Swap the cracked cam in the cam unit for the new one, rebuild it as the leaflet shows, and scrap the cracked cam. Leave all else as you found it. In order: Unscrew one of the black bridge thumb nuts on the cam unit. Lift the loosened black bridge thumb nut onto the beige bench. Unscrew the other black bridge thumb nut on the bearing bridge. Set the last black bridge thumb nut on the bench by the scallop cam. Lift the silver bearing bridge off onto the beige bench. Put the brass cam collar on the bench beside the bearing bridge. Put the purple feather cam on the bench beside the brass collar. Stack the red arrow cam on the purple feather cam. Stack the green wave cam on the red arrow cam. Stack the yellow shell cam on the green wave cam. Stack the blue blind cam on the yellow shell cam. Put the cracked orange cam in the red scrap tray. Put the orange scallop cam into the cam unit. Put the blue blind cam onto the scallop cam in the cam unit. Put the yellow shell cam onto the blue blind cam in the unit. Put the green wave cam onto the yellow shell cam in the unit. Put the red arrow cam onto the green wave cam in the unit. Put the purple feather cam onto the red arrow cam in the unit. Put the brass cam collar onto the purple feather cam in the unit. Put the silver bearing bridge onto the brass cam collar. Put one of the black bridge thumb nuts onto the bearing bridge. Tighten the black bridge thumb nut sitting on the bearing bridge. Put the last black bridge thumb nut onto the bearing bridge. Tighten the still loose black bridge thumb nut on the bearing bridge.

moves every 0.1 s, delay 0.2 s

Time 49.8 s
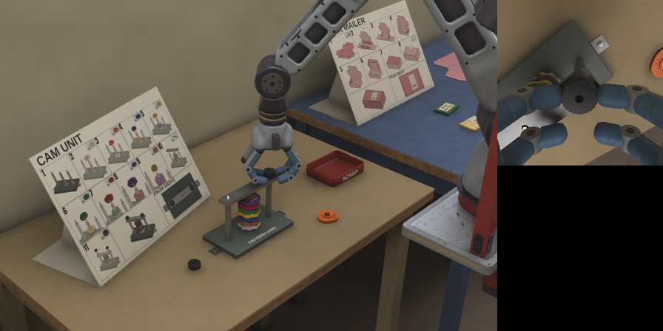C530 R516712603500600500600500510023t518481632i518520632m482515631r482485630e582582597

Rt500506494i500486491m500492493r500508493
R502500501500486500500m500491495
R505499502500463500500t500511496i500484493m500491497r500509497
R507499504500445500500t500511496i500484493m500494499
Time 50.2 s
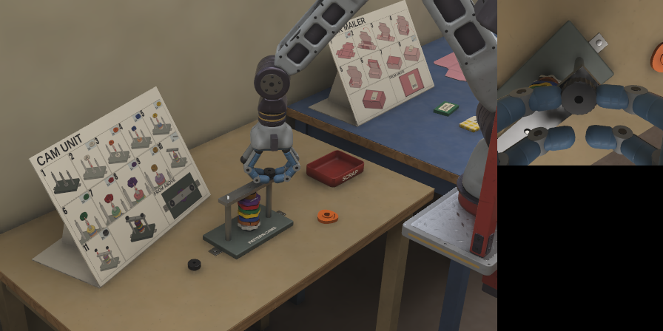C530 R517712603500600500597500523022t518480629i518518629m482507624r482492624e582582598

R508499505500438500500t500511496i500483493r500505500
R507499507500437500500
R505500509500437500500t500511495m500496498
R503500509500437500500
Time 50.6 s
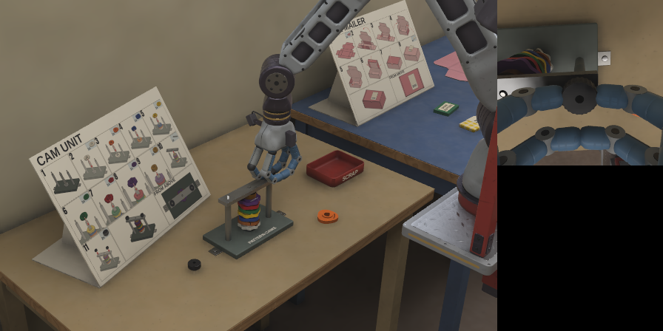C530 R519712605500600500555500584021t518481630i518519630m482506626r482494625e584581598

R500500510500437500500
R498500509500437500500
R496500509500437500500
R494500508500437500500
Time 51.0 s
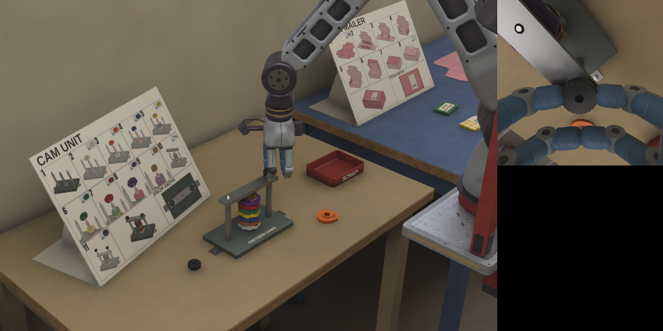C530 R520712609500600500469500595021t519481631i518519631m482506626r482494625e585581600

R493500506500437500500
R491500504500436500500
R491500503500437500500
R490500500500437500500
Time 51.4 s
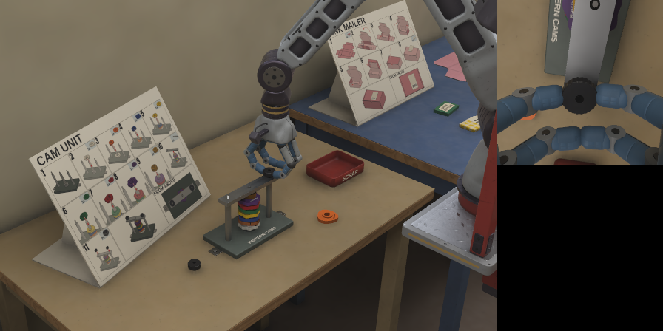C530 R517712612500600500406500535021t519481631i518519631m482506626r482494625e583582602

R490500498500437500500
R491500496500437500500
R492500494500437500500
R494500492500437500500
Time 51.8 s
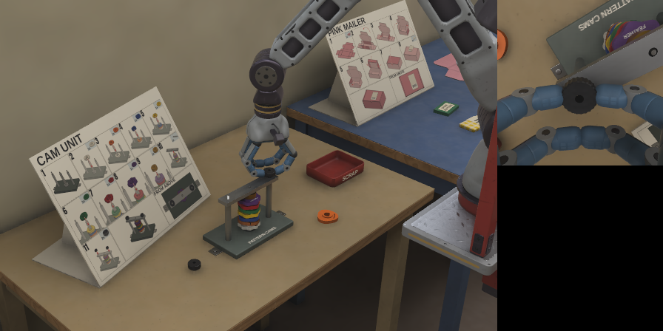C530 R513712611500600500420500439021t519481631i518519631m482506626r482494625e581583602

R495500491500437500500
R497500491500437500500
R500500490500437500500
R502500490500437501500
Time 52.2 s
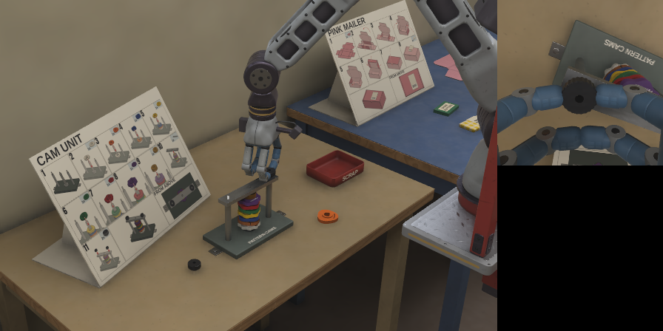C530 R511712608500600500498500400021t519481631i518519631m482506626r482494625e579584600

R504500491500437500500
R506500492500437500500t500506497i500491496m500498499r500502499
R508500494499437500500t500499500i500499500m500499500r500501500
R505500497499464500500i500500501m500501500r500499500
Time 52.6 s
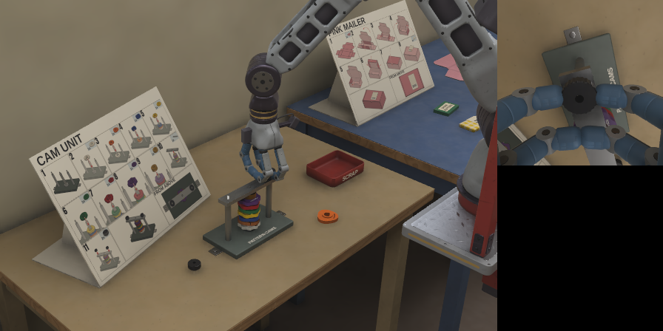C530 R513712604500600500577500436022t519481631i518519631m482506626r482494625e580583598

R498501501500512500500i500501500
R494501505500548500500t500500499m500501500r500499500
R494501507500561500500t500499500i500501499m500501500r500499500
R496500508500563500500t500495499i500504499m500505500r500495500
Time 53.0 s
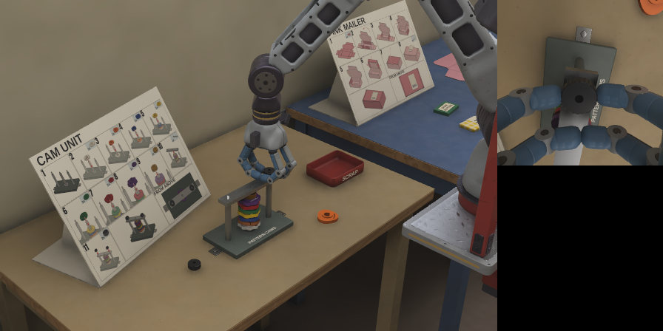C530 R512712605500600500561500421026t519479631i518521631m482508626r482493626e580583598

R497500509500563500500t500492500i500508499m500514503r500486503
R499500510500563500500t500494500i500507500m500514504r500485504
R501500510500563500500t500499500i500503500m500512503r500488504
R503499509500563500500t500502500i500499500m500506502
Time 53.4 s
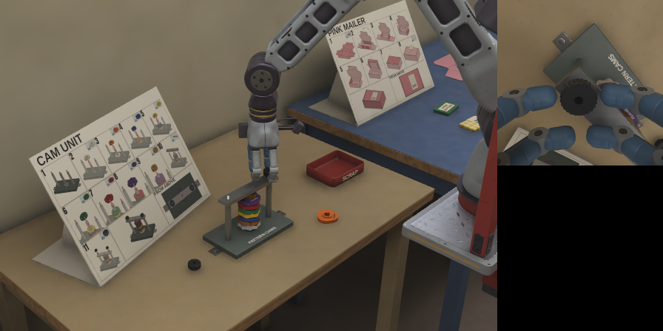C530 R511712608500600500488500401038t519472630i518527631m482518629r482482628e579584600

R505500508500563500500i500498500m500503501r500497501
R507500506500563500500t500502500i500498500m500502501
R509500505500563499500t500501500
R510500503500563499500
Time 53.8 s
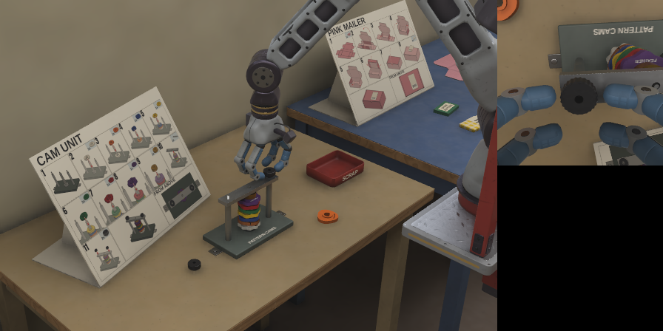C530 R513712612500600500415500448036t519474630i518526631m482524630r482476630e581583602

R510500500500563500500
R510500498501562500500r500499500
R509500496500562500500
R507500494500563500500
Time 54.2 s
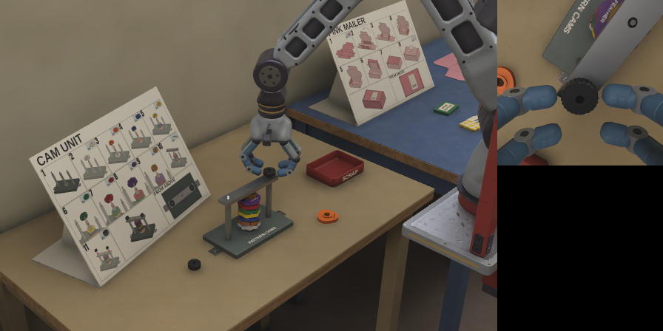C530 R517712612500600500406500534034t519475630i518525631m482525631r482476630e583582602

R506500493500563500500
R504500492500563499500
R503500491500563500500
R501500490500563500500
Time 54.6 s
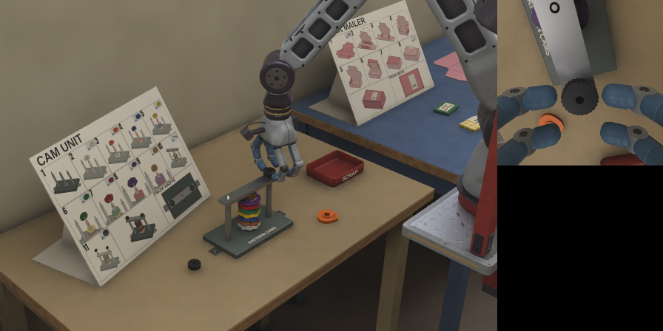C530 R520712609500600500468500595034t519475630i518525631m482525631r482475630e584581600

R499500490500563500500
R496500491500563500500
R494500492500563500500
R493500494500563500500t500504500i500497500m500496500r500503500
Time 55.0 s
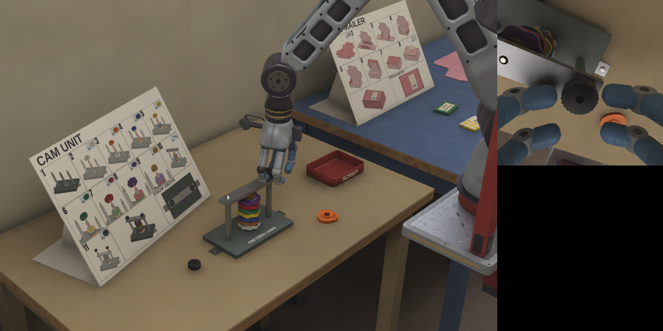C530 R519712605500600500554500584034t519475630i518525631m482525631r482475630e584581598

R492500496500563499500t500507500i500493500m500493500r500507500
R493500497500549500500t500510500i500490500m500490500r500510500
R496500499500526500500t500510500i500489500m500493500r500511500
R499500500t500499499i500497498m500498498r500501499
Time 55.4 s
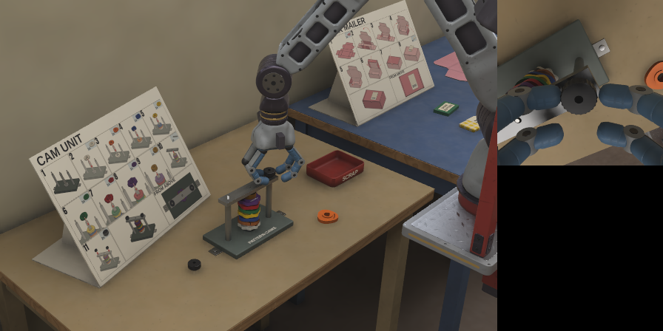C530 R516712603500600500599500517024t519480631i518520631m482519631r482481630e582582598

Rt500503496i500491494m500495495r500504496
Rt500507493i500486490m500490492r500508493
R502500501500486500500t500508495i500487492m500490494
R505499502500463500500t500511495i500484492m500490496r500509496
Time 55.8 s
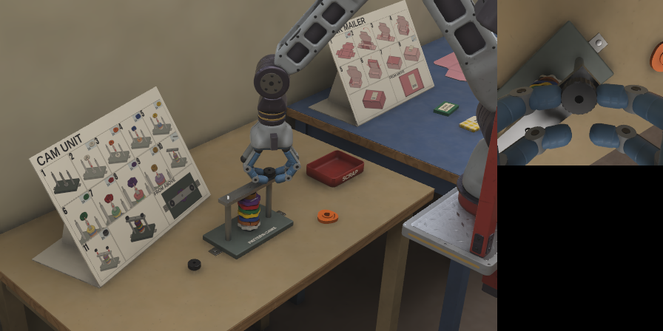C530 R516712603500600500600500510023t519480630i518519630m482512626r482487627e582582598

R508499503500445500500t500511496i500483493m500494500r500506499
R508499505500438500500t500512496
R507499507500437500500
R505500508500437500500
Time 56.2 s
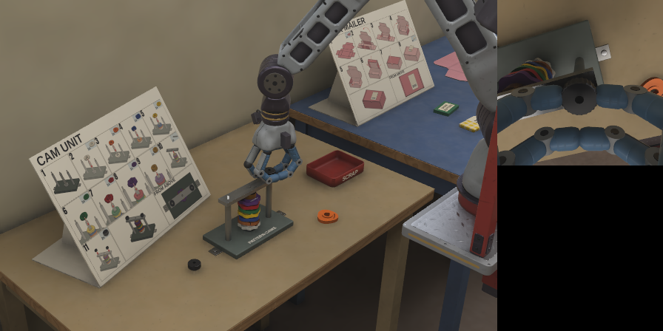C530 R519712605500600500564500577021t519481631i518519631m482505625r482493626e584581598

R503500509500437500500
R501500510500437500500
R498500510500436500500
R496500509500436500500
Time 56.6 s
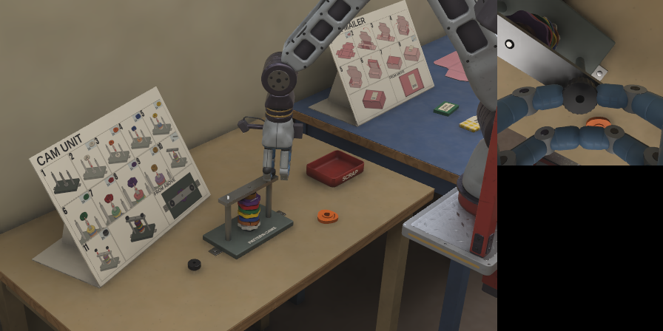C530 R520712609500600500480500598021t519482631i518519631m482505625r482493626e585580600

R494500508500437500500
R493500507500437500500
R491500505500437500500
R490500503500437500500
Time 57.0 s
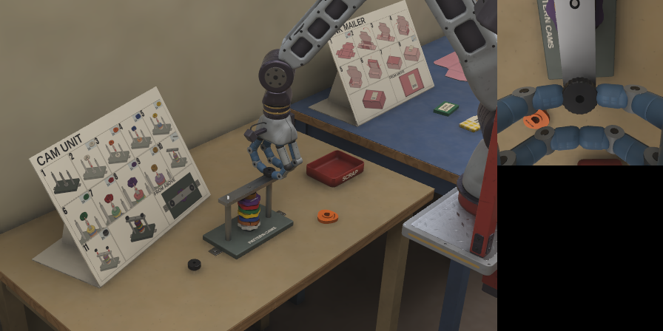C530 R518712612500600500411500545021t519482631i518519631m482505625r482493626e584581601

R490500500500437500500
R490500498500437500500
R491500496500437500500
R492500494500437500500
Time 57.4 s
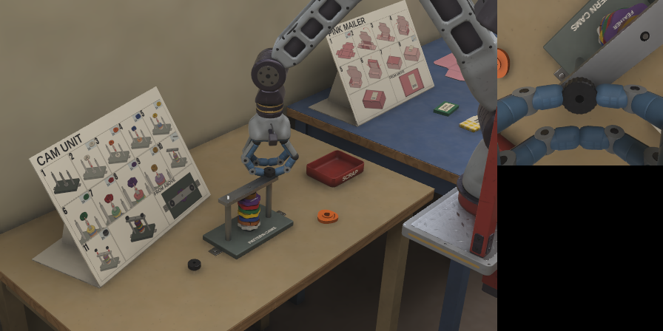C530 R514712612500600500405500468021t519482631i518519631m482505625r482493626e581583602

R494500493500437500500
R495500491500438500500
R497500490500438500500
R499500490500437500500
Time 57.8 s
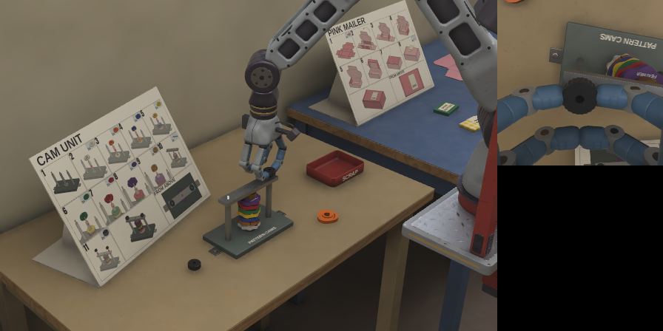C530 R511712609500600500476500403021t519481631i518519631m482505625r482493626e579584600

R502500490499437500500
R504500491499437500500
R506500492500437500500t500506497i500491496m500498499r500502499
R508500493500437501500t500499500i500499500m500499500r500501500
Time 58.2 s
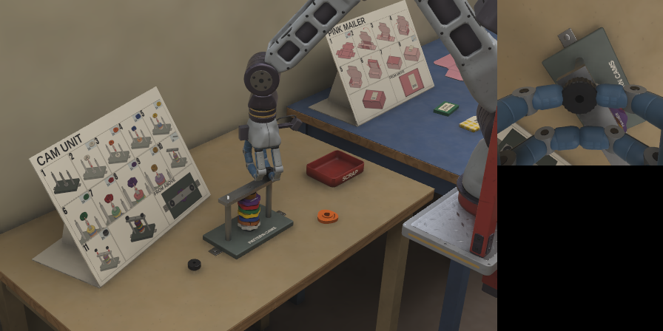C530 R512712606500600500551500414021t519482631i518519631m482505625r482493626e580584599

R505500496500464500500i500501500m500501500r500499500
R499500501500511500500
R494501505500548500500t500500499m500501500r500499500
R494501507500562500500t500499500i500501500m500501500r500499500
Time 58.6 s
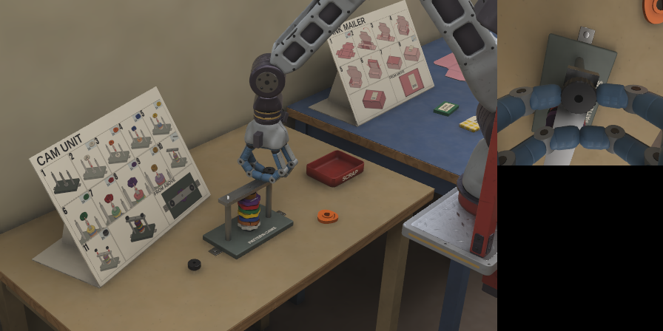C530 R513711604500600500583500445025t519479631i518520631m482506626r482492626e581583598

R495501508500563500500t500496499i500504499m500505500r500495500
R497500509500563500500t500492500i500508499m500514502r500487502
R499499510500563500500t500493499i500506499m500515503r500486503
R501500510500563500500t500499500i500503500m500513504r500489504
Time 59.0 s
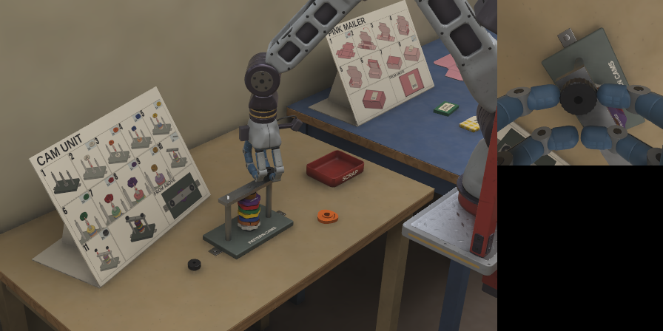C530 R511712608500600500499500400036t519473631i518525631m482515627r482484627e579584599

R504500509500563500500i500499500r500494502
R506500508500563500500t500503500i500498500r500497501
R507499507500563500500m500502501
R508500505500563500500
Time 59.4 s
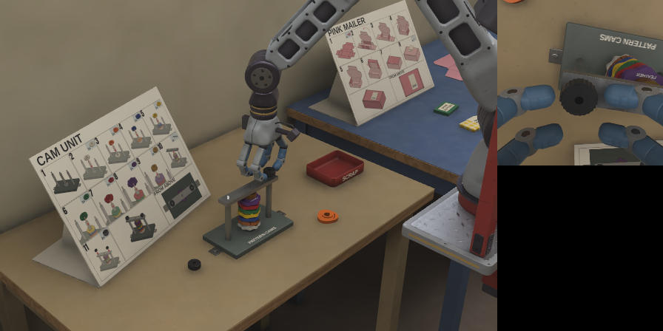C530 R513712611500600500428500430036t519474631i518526630m482524630r482476630e580584601

R509500502500563500500
R510500500500563500500
R510500498500562499500
R509500496500562499500
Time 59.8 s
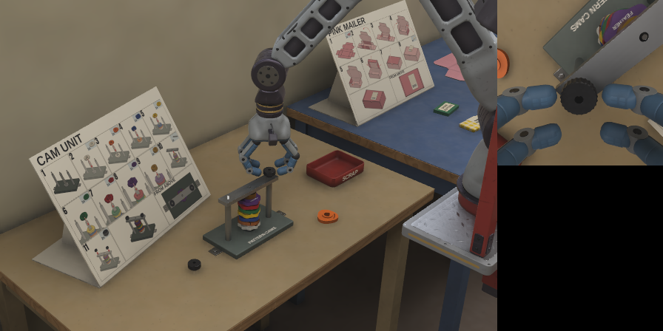C530 R517712612500600500403500524035t519475630i518525630m482525630r482476630e582582602

R507500494501563500500
R507500493501563500500
R505500492500563500500
R503500491500563500500
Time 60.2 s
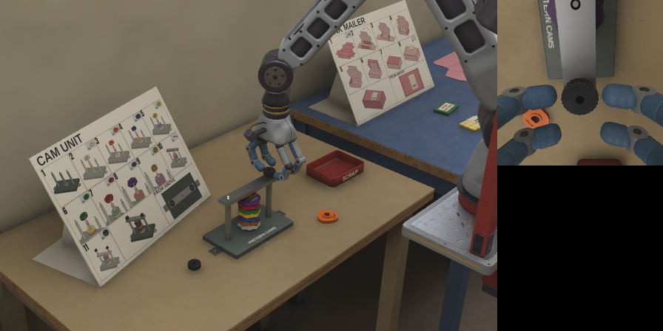C530 R519712610500600500448500585035t519475630i518525630m482525630r482476630e584581601

R500500490500563500500
R498500490500563500500
R496500491500563500500
R495500493500563500500
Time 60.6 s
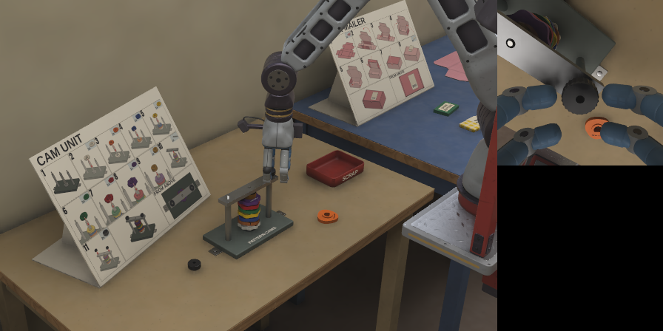C530 R519712606500600500544500590035t519475630i518525630m482525630r482476630e585580599

R493500494500563500500t500504500i500497500m500497500r500503500
R492500495500563500500t500507500i500493500m500493500r500506500
R493500497500549500500t500510500i500490500m500490500r500510500
R496500499500526500500t500510500i500489500m500490500r500510500
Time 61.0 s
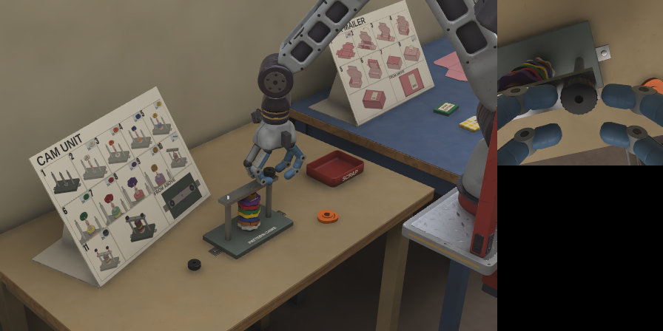C530 R517712604500600500595500532029t519478630i518523630m482522631r482478630e583581598

Rt500499498i500497498m500498498r500502499
Rt500502496i500492494m500496496r500504496
Rt500507494i500486490m500492493r500508493
Ri500487492
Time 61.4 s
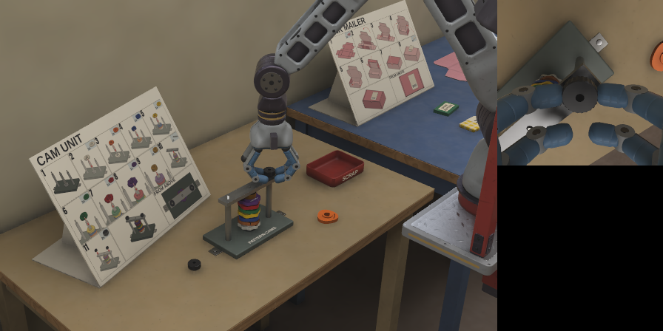C530 R516712603500600500600500510024t519479630i518519631m482515629r482485629e583582597

Rt500512495i500484493m500490496r500509496
R499499500m500494499r500506499
Ri500483493
Rt499511495m500496499
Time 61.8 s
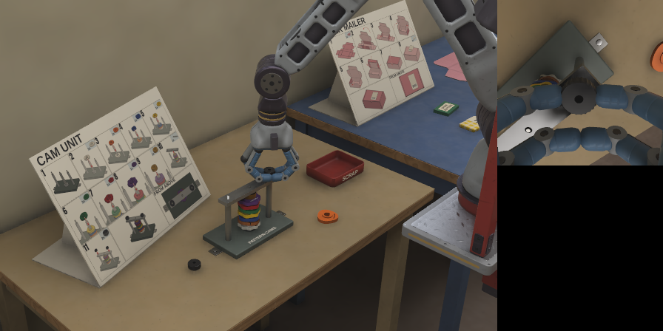C530 R516712603500600500600500510022t519481630i518519630m482507625r482493625e582582598

hold
hold
R504500501500475500500
R507500502500450500500
R508500504500438500500
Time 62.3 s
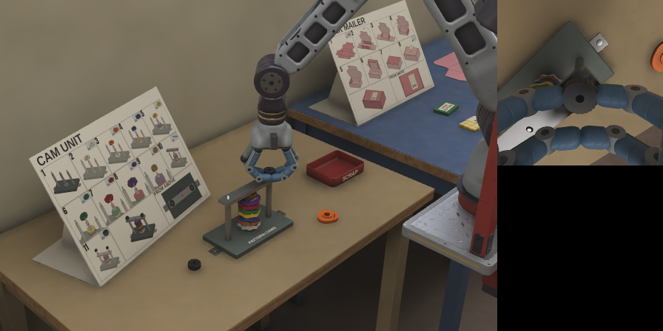C530 R516712603500600500598500522022t518482630i518519631m482506626r482493625e583581598

R507500506500437500500
R506500508500437500500
R504500509500437500500
R501500510500437500500
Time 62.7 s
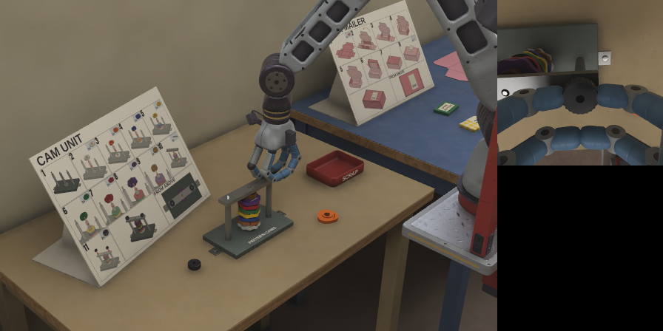C530 R519711606500600500545500589022t518482630i518519631m482506626r482493625e585580599

R499500510500437500500
R497500509500437500500
R495500508500437500500
R493500507500437500500
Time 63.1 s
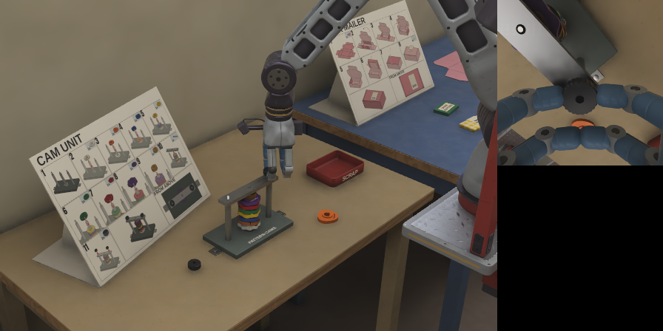C530 R520711609500600500469500595022t518482630i518519631m482506626r482493625e585580600

R492500506500437500500
R490500504500437500500
R490500501500437500500
R490500499500437500500i499482491
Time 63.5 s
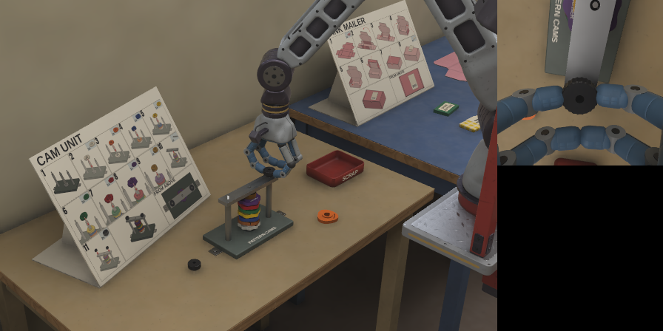C530 R517711612500600500406500535022t518482631i518519631m482506626r482493625e583582602

R490500497500437500500
R491500495500437500500
R492500493500437500500
R494500491500437500500
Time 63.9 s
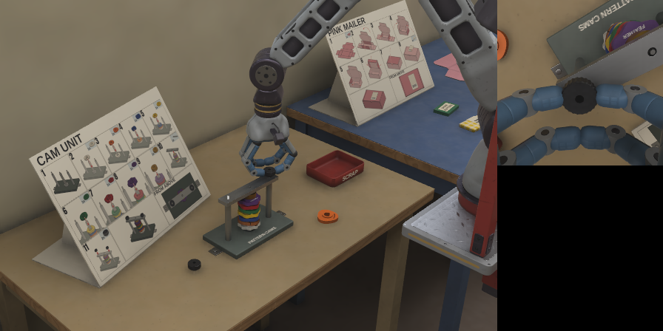C530 R513711612500600500414500449021t518481631i518519631m482506626r482493625e580583602

R496500491500437500500
R498500490500437500500
R500500490500437500500
R503499490500437500500
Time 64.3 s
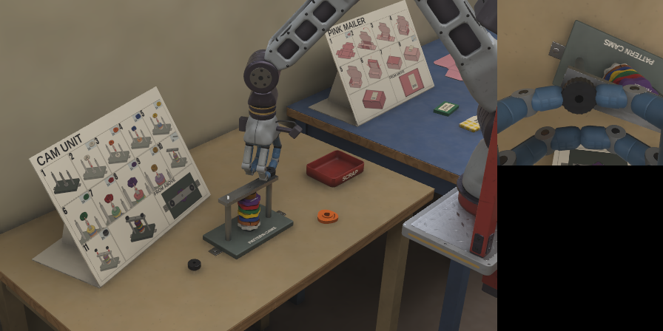C530 R511711608500600500487500401021t518481631i518519631m482506626r482493625e579584600

R504499491499437501500t500508496i499486494r500503499
R506500493499437500500t500503499i500495499m500499500r500501500
R507500495500445500500t500499500i500499500m500501500r500499500
R502500499500487500500i500500499
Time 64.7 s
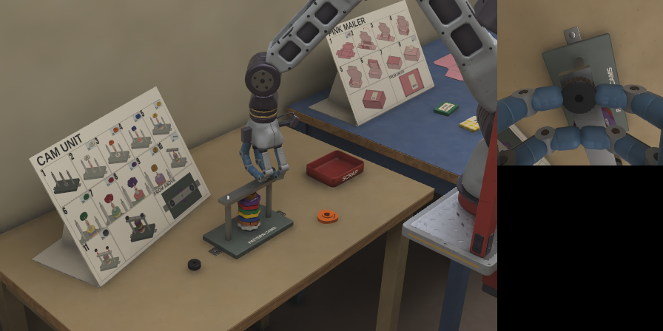C530 R513711604500600500577500436022t518481631i518519631m482506626r482493626e581583598

R496500503500532500500t500499500m500501500r500499500
R493501506500557500500i500501499m500501500r500499500
R494500507500563500500t500497499i500503499m500503500r500497500
R496500509500564500500t500494499i500506500m500510502r500490502
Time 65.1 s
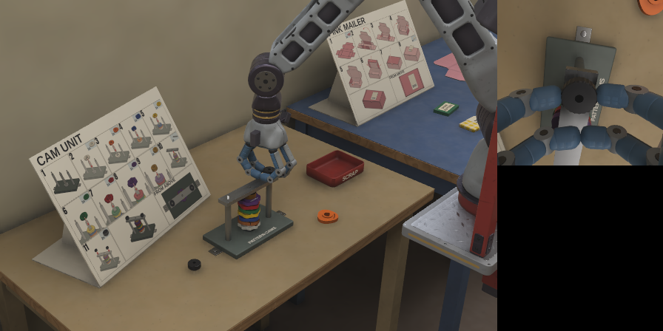C530 R512711605500600500570500429025t518479631i518520631m482508626r482492626e580583598

R498500510500563500500t500493499i500507500m500514503r500486503
R500500510500563500500t500497500i500504500m500513504r500487504
R503500509500563500500t500501500i500501500m500509503
R505500508500563500500i500498500r500495502
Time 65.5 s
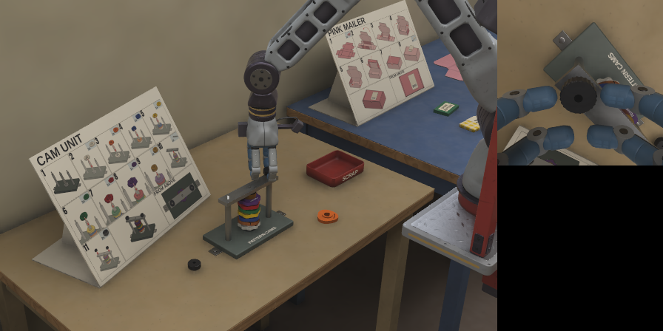C530 R511711608500600500488500401038t518473630i518526631m482518628r482482628e580584600

R506500507500563500500
R508500506500563499500
R509500504500563499500m500501500
R510500502500562500500
